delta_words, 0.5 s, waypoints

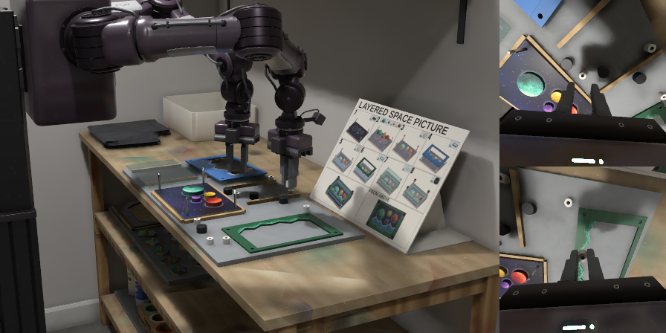R 94 496 1554, 0 100 0, 62 0 -78, 14. L -34 513 1726, -1 100 0, 94 1 -34, 26. Base. Camera 609, 0 28 96, 100 0 0

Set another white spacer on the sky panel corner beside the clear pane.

R right 0 close 14 L left 1 down 68 tipaway 0 B500500500
